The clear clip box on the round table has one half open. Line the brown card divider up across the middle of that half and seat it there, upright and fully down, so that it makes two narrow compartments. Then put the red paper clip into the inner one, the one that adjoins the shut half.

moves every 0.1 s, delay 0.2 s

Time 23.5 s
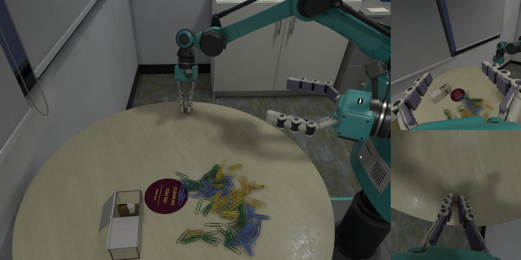C541 R491671484496594466401500510012e587571481 L539581367413508549549501587116e671521375

R502499514500516500500
R502499513500523500500
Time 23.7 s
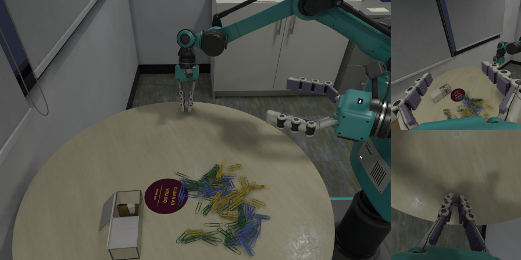C541 R491671485496594466401500513012e588570482 L539581367413508549549501587116e671521375

R502499512500528500500
R503499512500532500500
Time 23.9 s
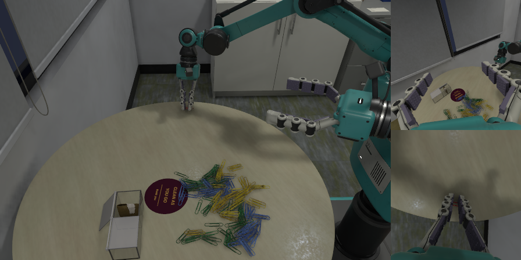C541 R491671488493594467402500521012e588569483 L539581367413508549549501587116e671521375

R504499512500533500500
R505499512500534500500
